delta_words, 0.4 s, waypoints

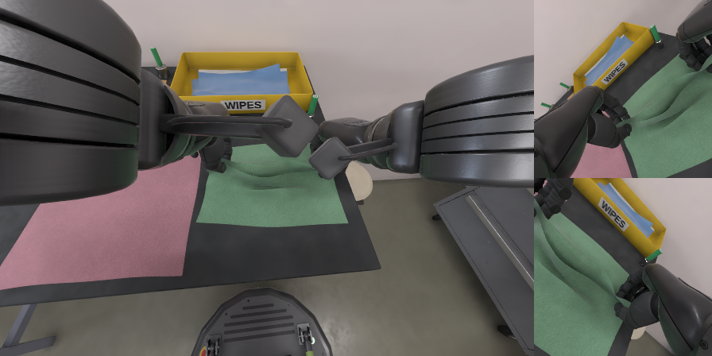R 113 273 192, 0 100 2, -24 -2 97, 6, tips 16 39 122, 21 58 124, 4 62 124, -12 59 122, -28 61 109. L -66 235 173, 0 100 4, -7 4 -100, 0, tips 16 -41 123, 21 -56 125, 4 -56 124, -12 -52 122, -27 -54 109. Base. Head -6 37. Camera 287, 3 85 53, 100 -4 0

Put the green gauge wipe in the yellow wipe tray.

R left 1 away 5 close 4t500502500i500497500m500498500r500498500l501497500 L right 0 close 1t500494498i500504499m500502499r500500500l500500500 B500500500 E500500
